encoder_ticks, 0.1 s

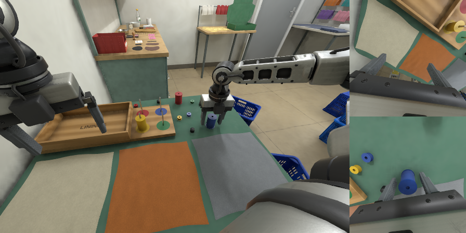R joints 112 73 -125 110 -89 75 60, 390 -357 27, 0 0 -100, -42 -91 0, 61. L joints 150 13 -136 109 -34 61 -125, 370 70 195, 0 0 -100, 0 -100 0, 110. Torso joints 330. Base. Head -28 42. Camera 114 -39 409, 66 -35 -67, -47 -88 0
3317,2877,631,3300,1038,2897,2729,61,3751,2196,501,3284,1659,2741,622,110,330,0,0,2048,1730,2527

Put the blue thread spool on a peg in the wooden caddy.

3317,2878,632,3301,1038,2897,2729,28,3751,2196,501,3284,1659,2741,622,110,330,0,0,2048,1732,2528
